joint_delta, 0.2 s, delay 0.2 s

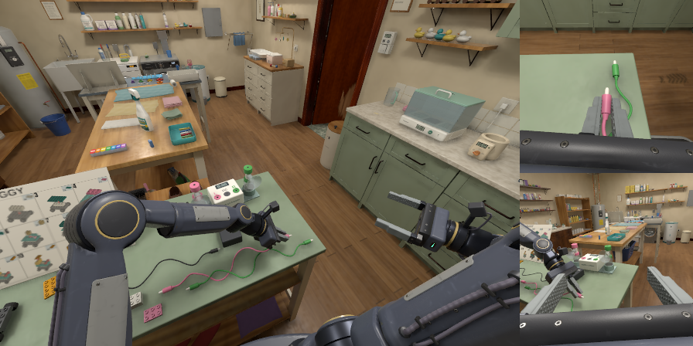R joints 102 11 21 106 64 100 41, 288 -468 269, 84 53 -7, 53 -84 2, 110. L joints -24 61 18 90 18 19 103, 419 -238 63, -2 -70 -71, -100 4 -1, 12. Torso joints 527. Base. Camera 53 -29 692, 73 -24 -64, -32 -95 0

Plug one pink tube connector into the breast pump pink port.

R500500500500500500500500 L424403383460358584494488 B500500500
